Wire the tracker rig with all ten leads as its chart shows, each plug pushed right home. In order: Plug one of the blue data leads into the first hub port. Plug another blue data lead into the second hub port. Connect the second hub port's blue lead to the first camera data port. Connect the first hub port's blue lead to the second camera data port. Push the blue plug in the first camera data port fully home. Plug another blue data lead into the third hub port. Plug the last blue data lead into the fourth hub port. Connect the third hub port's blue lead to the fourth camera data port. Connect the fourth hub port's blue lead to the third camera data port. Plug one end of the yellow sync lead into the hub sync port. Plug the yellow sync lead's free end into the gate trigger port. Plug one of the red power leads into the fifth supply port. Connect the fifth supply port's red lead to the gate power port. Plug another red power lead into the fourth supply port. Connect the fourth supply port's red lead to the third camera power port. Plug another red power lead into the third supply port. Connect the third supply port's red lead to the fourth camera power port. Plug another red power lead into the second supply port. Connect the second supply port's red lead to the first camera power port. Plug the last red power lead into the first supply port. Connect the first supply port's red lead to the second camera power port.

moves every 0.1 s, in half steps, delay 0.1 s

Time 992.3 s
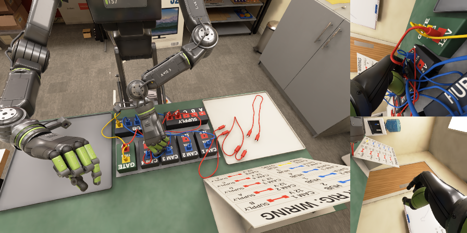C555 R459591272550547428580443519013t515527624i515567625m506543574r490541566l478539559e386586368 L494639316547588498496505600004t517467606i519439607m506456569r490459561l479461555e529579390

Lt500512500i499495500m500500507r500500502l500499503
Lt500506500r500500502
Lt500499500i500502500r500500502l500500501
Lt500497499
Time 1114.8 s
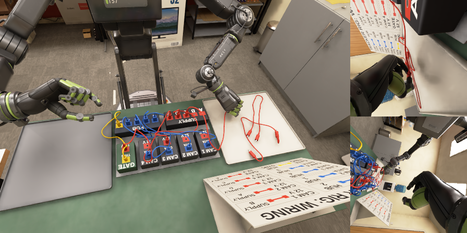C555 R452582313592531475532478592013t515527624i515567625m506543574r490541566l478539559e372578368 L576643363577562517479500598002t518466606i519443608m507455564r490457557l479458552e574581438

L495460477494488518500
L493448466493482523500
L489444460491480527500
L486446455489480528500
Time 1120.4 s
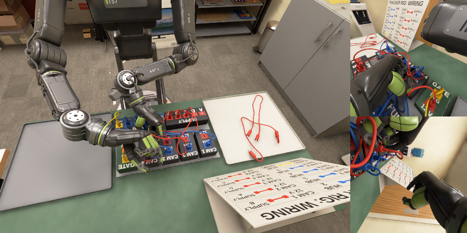C555 R492609286555544429583478551013t515527624i515567625m506543574r490541566l478539559e401585367 L481632314489579439403505524002t518466606i518443608m507455564r490457557l479458552e516603403

hold
R499496503
hold
hold
hold
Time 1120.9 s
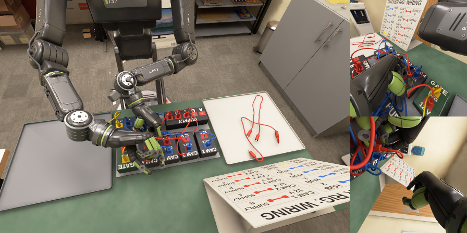C555 R492609286555544429583479551013t515527624i515567625m506543574r490541566l478539559e401585367 L481632314488579439403505525002t518466606i518443608m507455564r490457557l479458552e515603403

hold
R502496503
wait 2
R501498502
hold
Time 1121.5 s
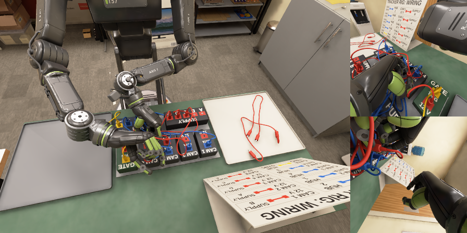C555 R492609286555544429583479551013t515527624i515567625m506543574r490541566l478539559e401585367 L481632314488579439403505525002t518466606i518443608m507455564r490457557l479458552e515603403

hold
L500498504
L503498505
L507500507
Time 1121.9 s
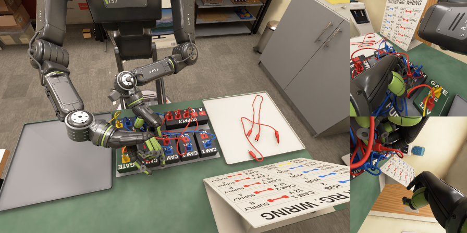C555 R492609286555544429583479551013t515527624i515567625m506543574r490541566l478539559e402585367 L481632314488578439403505525002t518466606i518443608m507455564r490457557l479458552e516603404

L507502507
L503506505
L499508503
L498508501
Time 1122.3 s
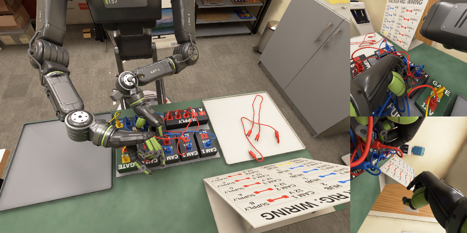C555 R492609286555544429583479551013t515527624i515567625m506543574r490541566l478539559e402585367 L481633315488578439403505525002t518466606i518443608m507455564r490457557l479458552e516604404

L494506499
L493504497
hold
L498500501
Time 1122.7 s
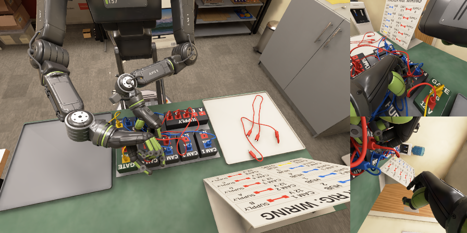C555 R492609286555544429583479551013t515527624i515567625m506543574r490541566l478539559e402585367 L480635314488578439403505525002t518466606i518443608m507455564r490457557l479458552e515604404

hold
L501498502
hold
L501496502
L502488503
L504478502500502500500
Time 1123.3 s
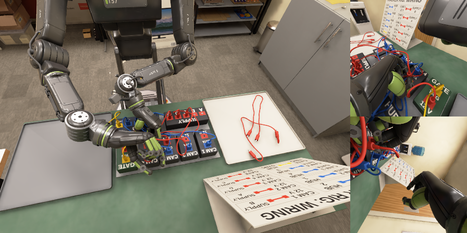C555 R492609286555544429583479551013t515527624i515567625m506543574r490541566l478539559e402585367 L480635314488579439403505525002t518466606i518443608m507455564r490457557l479458552e515604404

L507466503500506500500
L509456506500510500500
L512452509500514500500e538490497
L512458509500520500500e547490499
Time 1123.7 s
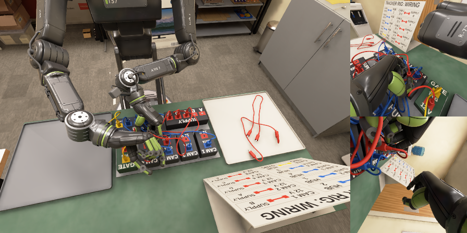C555 R492609286555544429583479551013t515527624i515567625m506543574r490541566l478539559e402585367 L481628315486579440404505529002t518466606i518443608m507455564r490457557l479458552e518603404

L514476510500524500500e550494509
L514496510500526500500
L511514510498522501500
L507526507498514501500
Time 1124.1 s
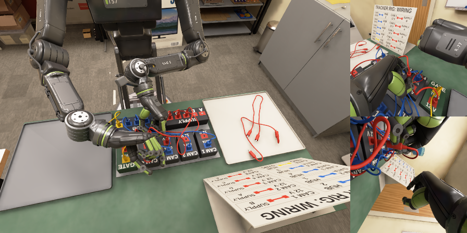C555 R492609286555544429583479551013t515527624i515567625m506543574r490541566l478539559e402585366 L484624317475579444412505546002t518466606i518443608m507455564r490457557l479458552e531602407

L502532503500506500500
L500532500
L493526497500496500500
L490516495500494500500
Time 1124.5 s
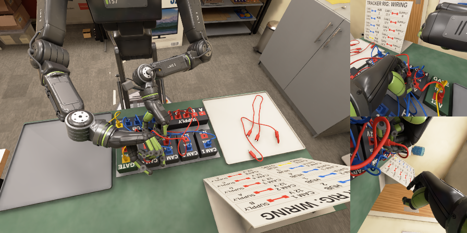C555 R492609286555544429583479551013t515527624i515567625m506543574r490541566l478539559e402585366 L485630317472578445414505550002t518466606i518443608m507455564r490457557l479458552e531604409

L487508494500494500500
L489506493500492500500
L489504493500492500500
L490504495498494501500
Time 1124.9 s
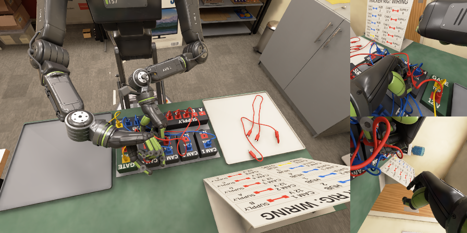C555 R492609286555544429583479551013t515527624i515567625m506543574r490541566l478539559e402585366 L482633315475579443411505545002t518466606i518443608m507455564r490457557l479458552e525604408

L492502495
L496500498500498500500
L498498501
hold
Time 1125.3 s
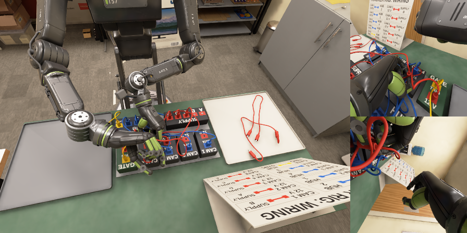C555 R492609286555544429583479551013t515527624i515567625m506543574r490541566l478539559e402585366 L481634314477578442410505543002t518466606i518443608m507455564r490457557l479458552e523604407

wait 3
L498498501
hold
L498498501
hold
hold
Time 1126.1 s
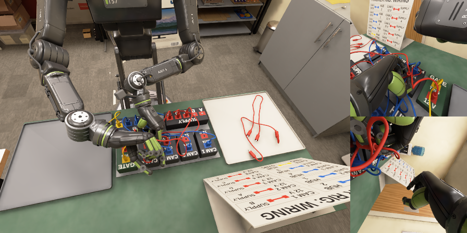C555 R492609286555544429583479551013t515527624i515567625m506543574r490541566l478539559e402585366 L480634314477578443410505543002t518466606i518443608m507455564r490457557l479458552e523604407

L499500503
L499504503503500501500
L498506501503502501500
L500506500
hold
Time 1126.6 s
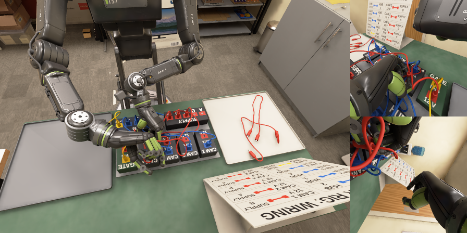C555 R492609286555544429583479551013t515527624i515567625m506543574r490541566l478539559e402585366 L480635314476579444410504544002t518466606i518443608m507455564r490457557l479458552e522605407

hold
hold
L501500502
L501502502
L500504504
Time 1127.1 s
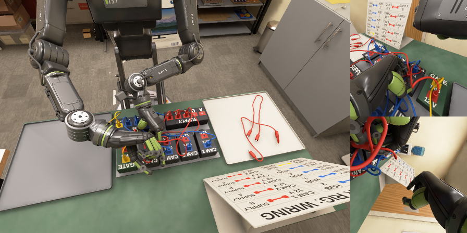C555 R492609286555544429583479551013t515527624i515567625m506543574r490541566l478539559e402585366 L480636314476579444410504544002t518466606i518443608m507455564r490457557l479458552e522605407

L500504504e502496496
L499504503
L501504502502500499500
Lt500494498i501506498
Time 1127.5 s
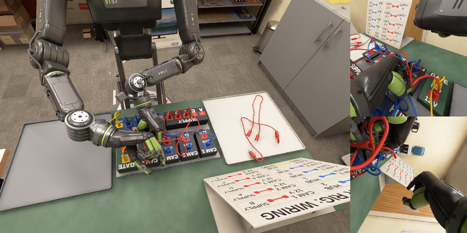C555 R492609286555544429583479551013t515527624i515567625m506543574r490541566l478539559e402585366 L480637314476579444410504544002t518466606i518443608m507455564r490457557l479458552e523604407

Lt500493497i501506497
Li502507497m500500499r500500499l500500499
Lt500491496i502508496
Lt500489495i502510495
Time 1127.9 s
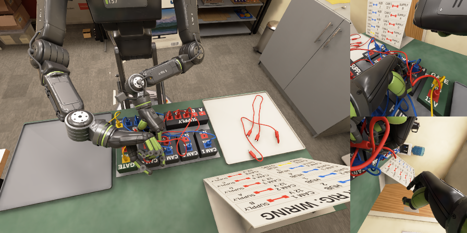C555 R492609286555544429583479551013t515527624i515567625m506543574r490541566l478539559e402585366 L480637314476580444410504544002t518466607i519443608m507455564r490457557l479458552e523604407

Lt501484491i502514491
Li502515491
L500504500t501483491
L500506500
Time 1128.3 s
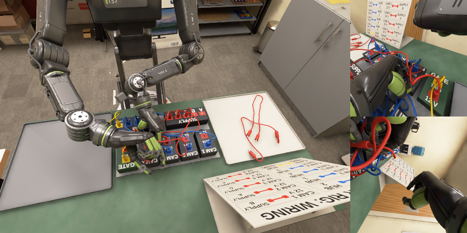C555 R492609286555544429583479551013t515527624i515567625m506543574r490541566l478539559e402585366 L480637314476580444410504544002t518466607i519443608m507455563r490457556l478458551e523604407

L501506502
L501506502
hold
hold
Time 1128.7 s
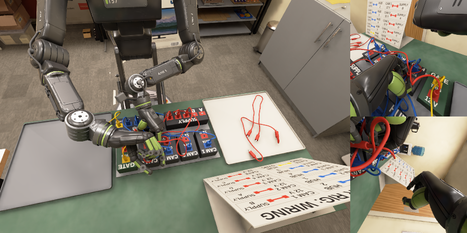C555 R492609286555544429583479551013t515527624i515567625m506543574r490541566l478539559e402585366 L480637314476579444410504544002t518466607i518443608m507455563r490457556l478458551e523604407

L501506502
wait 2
Lt502478486i504520486
L501508502t503477485i505521485
L501510502t503476485
L501512502500500500500
